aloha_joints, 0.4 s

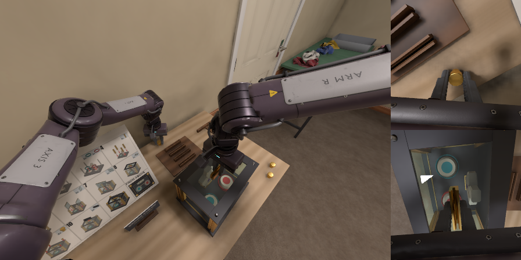R joints 128 22 -119 120 -61 23 -135, 385 -60 197, 0 0 -100, 64 77 0, 14. L joints 89 16 -126 45 -62 24 132, 634 229 21, 0 0 -100, -12 99 0, 23. Torso joints 748. Base. Head 3 46. Camera 138 5 640, 69 4 -72, 5 -100 0
[1.560, 0.274, -2.198, 0.780, -1.086, 0.426, 2.310, 0.21, 2.230, 0.377, -2.074, 2.100, -1.062, 0.407, -2.348, 0.13, 0.748, 0.000, 0.000, 0.000, 0.051, 0.797]

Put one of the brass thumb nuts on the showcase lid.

[1.561, 0.278, -2.195, 0.788, -1.086, 0.421, 2.312, 0.13, 2.229, 0.378, -2.076, 2.098, -1.061, 0.407, -2.354, 0.25, 0.748, 0.000, 0.000, 0.000, 0.054, 0.797]
